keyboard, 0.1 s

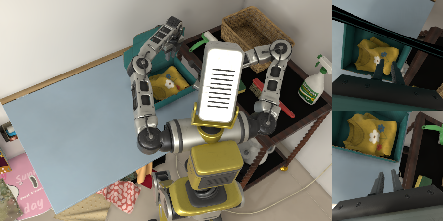R 240 1328 1060, -10 91 40, 50 -30 81, 21. L 106 1297 1204, -1 100 3, 78 -1 63, 21. Base. Camera 1460, 6 82 56, 100 -7 0

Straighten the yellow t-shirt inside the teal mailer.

R> d1 s1 L> a15 r2 s12 e2 j1
